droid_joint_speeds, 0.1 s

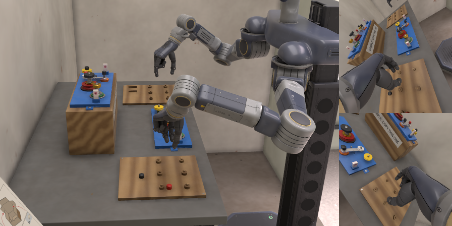R joints 74 70 -58 109 78 -89 1, 447 -300 114, 0 0 -100, 91 42 0, 40, tips 15 9 124, 15 84 125, 7 44 74, -10 40 66, -21 39 60. L joints 69 82 -72 82 112 -88 -58, 469 311 95, 0 -1 -100, -31 95 -1, 25, tips 15 -27 124, 23 -67 125, 6 -67 125, -10 -40 66, -22 -39 60. Torso joints 486. Base. Camera 588 1461 693, -9 -91 -40, -100 9 2

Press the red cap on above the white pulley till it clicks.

[0.00, 0.00, 0.00, 0.00, 0.00, 0.00, 0.00, 0.59, 0.000, 0.000, 0.000, 0.000, 0.000, 0.000, 0.000, 0.000, 0.000, 0.000, 0.000, 0.000, 0.000, 0.000, 0.000, -0.24, 0.13, 0.05, -1.02, 0.10, -0.68, -1.15, 0.74, 0.000, 0.000, 0.000, 0.000, 0.000, 0.000, 0.000, 0.000, 0.000, 0.000, 0.000, 0.000, 0.000, 0.000, 0.000, 0.000, 0.000, 0.000, 0.00]
